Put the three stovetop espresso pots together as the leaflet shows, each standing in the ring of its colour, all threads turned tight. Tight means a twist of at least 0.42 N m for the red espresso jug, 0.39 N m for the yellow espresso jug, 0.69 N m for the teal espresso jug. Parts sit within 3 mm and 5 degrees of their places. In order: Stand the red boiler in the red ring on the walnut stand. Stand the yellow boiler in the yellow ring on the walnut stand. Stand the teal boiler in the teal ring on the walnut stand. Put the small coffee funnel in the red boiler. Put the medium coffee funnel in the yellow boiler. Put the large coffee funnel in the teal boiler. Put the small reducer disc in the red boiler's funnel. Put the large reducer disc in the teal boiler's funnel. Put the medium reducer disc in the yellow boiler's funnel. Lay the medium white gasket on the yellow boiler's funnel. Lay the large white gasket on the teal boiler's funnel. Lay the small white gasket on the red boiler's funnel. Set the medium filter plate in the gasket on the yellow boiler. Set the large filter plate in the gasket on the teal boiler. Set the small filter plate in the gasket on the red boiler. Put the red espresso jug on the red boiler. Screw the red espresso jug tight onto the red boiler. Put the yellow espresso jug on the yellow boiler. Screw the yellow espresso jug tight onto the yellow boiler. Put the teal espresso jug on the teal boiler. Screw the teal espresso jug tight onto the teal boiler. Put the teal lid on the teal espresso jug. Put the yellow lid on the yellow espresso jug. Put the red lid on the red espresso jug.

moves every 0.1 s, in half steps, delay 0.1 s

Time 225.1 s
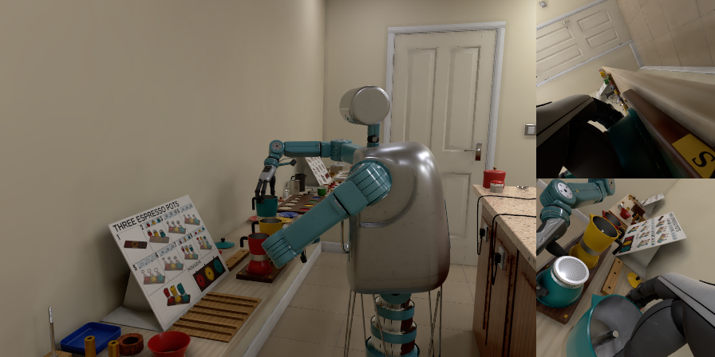C509 R501589694500600501455501411089t515495625i524599625m506599626e580541718 L516625661424534556441500419086t515504625i524402625m506404625e511596549

R538474412497422499500
R538474412499422498500e453484477
R538478412499424498500
R536484417500428500500
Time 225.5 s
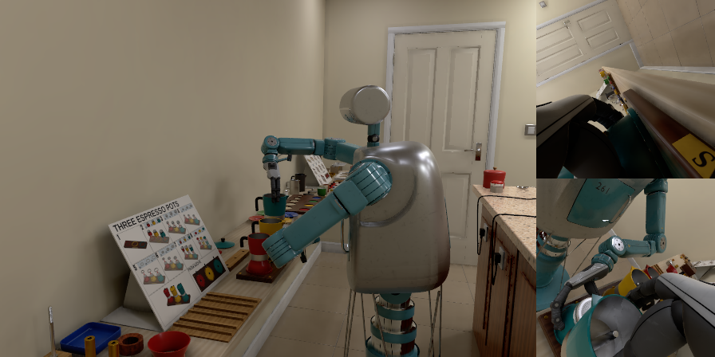C509 R509584675500600500512500401089t515495625i524599625m506599626e571539714 L516625661424534556441500419086t515504625i524402625m506404625e512596549

R526504442500448500500
R512524470499474498500
R503522490
R499508498500498500500
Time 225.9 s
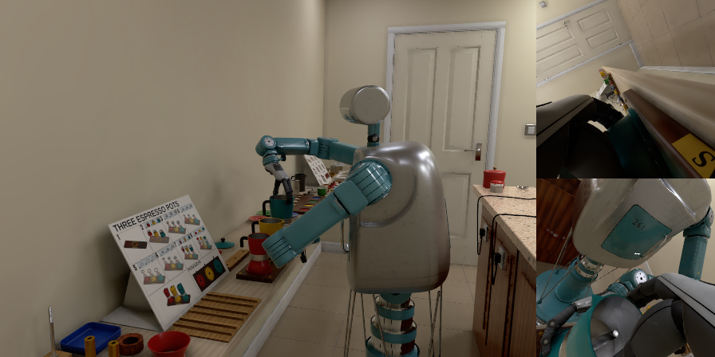C509 R515584662500600500548500412089t515495625i524599625m506599626e564539710 L516625661424534556441500419086t515504625i524402625m506404625e512596549

hold
hold
R498506501498502501500
R496514501496504501500
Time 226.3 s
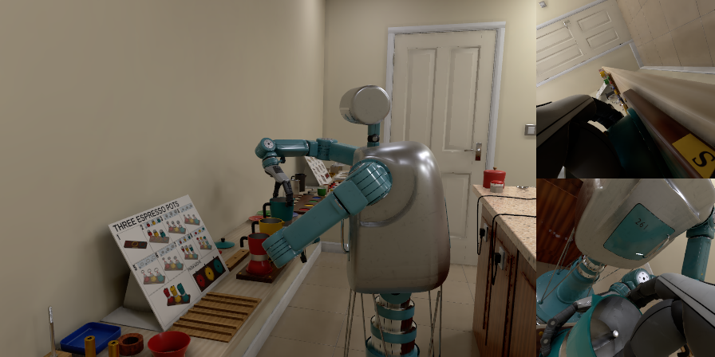C509 R515586662500600500549500413089t515495625i524599625m506599626e563540709 L516625661424534556441500419086t515504625i524402625m506404625e512596549

R498518501498504501500
R500516500
R500514500e500500500
R501512502e500498500
